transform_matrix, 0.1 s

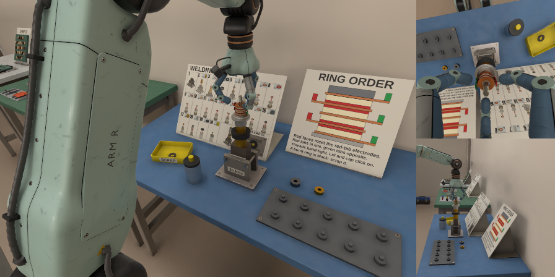R 481 51 269, 0 0 -100, 62 78 0, 52, tips 0 -34 135, 29 17 135, -29 17 135. Base. Camera -42 -220 559, 66 50 -57, 55 -83 -8
matrix: -0.783 0.622 0.000 0.481 0.622 0.783 -0.001 0.051 0.000 0.000 -1.000 0.269; gripper: 0.052; thumb: 0.000 -0.034 0.135; index: 0.029 0.017 0.135; middle: -0.029 0.017 0.135
base: 0.000 0.000 0.000

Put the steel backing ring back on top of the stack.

matrix: -0.783 0.622 0.000 0.482 0.622 0.783 -0.001 0.051 -0.001 0.000 -1.000 0.270; gripper: 0.054; thumb: 0.000 -0.036 0.137; index: 0.031 0.018 0.137; middle: -0.031 0.018 0.137
